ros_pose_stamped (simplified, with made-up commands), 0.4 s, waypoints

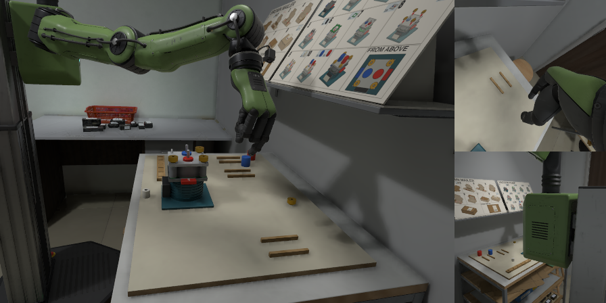R 440 -717 1045, -12 24 -96, 7 -97 -25, 19, tips 15 23 124, 15 71 126, 6 43 74, -10 40 66. Base. Camera 172 -1184 1193, 42 86 -30, 91 -42 7
pose: {position: {x: 0.4401, y: -0.7169, z: 1.0450}, orientation: {x: -0.990, y: -0.044, z: 0.057, w: 0.121}}
gripper: {position: 0.0188}
thumb: {thumb_x: 0.0149, thumb_y: 0.0230, thumb_z: 0.1241}
index: {index_x: 0.0152, index_y: 0.0706, index_z: 0.1257}
middle: {middle_x: 0.0060, middle_y: 0.0431, middle_z: 0.0737}
ring: {ring_x: -0.0099, ring_y: 0.0402, ring_z: 0.0656}
base: {forward: 0.0000, left: 0.0000, turn_left: 0.000}

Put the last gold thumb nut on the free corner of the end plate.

pose: {position: {x: 0.4401, y: -0.7169, z: 0.9442}, orientation: {x: -0.990, y: -0.044, z: 0.056, w: 0.120}}
gripper: {position: 0.0186}
thumb: {thumb_x: 0.0150, thumb_y: 0.0223, thumb_z: 0.1241}
index: {index_x: 0.0150, index_y: 0.0704, index_z: 0.1257}
middle: {middle_x: 0.0060, middle_y: 0.0432, middle_z: 0.0740}
ring: {ring_x: -0.0099, ring_y: 0.0402, ring_z: 0.0657}
